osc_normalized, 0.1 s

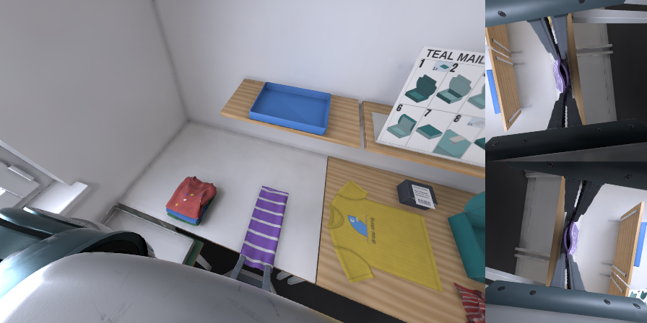R 244 -43 805, 96 12 -24, 24 0 97, 5. L 247 65 805, 96 -16 -24, -24 1 -97, 5. Base. Head 18 52. Camera 123 24 1649, 58 19 -79, 31 -95 0

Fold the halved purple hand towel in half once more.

[-0.024, 0.001, 0.045, 0.005, 0.060, 0.001, 0.95, -0.023, 0.002, 0.044, -0.004, 0.053, -0.006, 0.94, 0.000, 0.000, 0.000, 0.000, 0.000]
